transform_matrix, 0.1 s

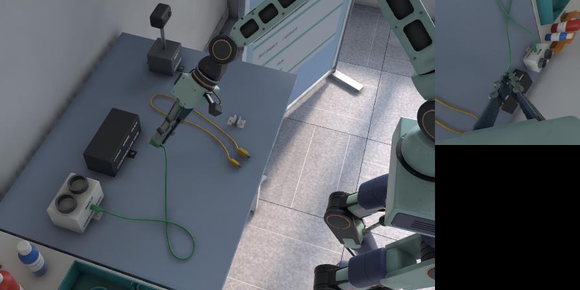R 657 80 111, 46 43 -78, 32 73 60, 9. Base. Camera 316 782 1077, 16 -59 -79, -96 -28 0
matrix: -0.825 0.325 0.463 0.657 0.529 0.731 0.430 0.080 -0.199 0.600 -0.775 0.111; gripper: 0.009
base: 0.000 0.000 0.000

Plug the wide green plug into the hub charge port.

matrix: -0.876 0.199 0.440 0.672 0.466 0.586 0.662 0.074 -0.126 0.785 -0.606 0.109; gripper: 0.000
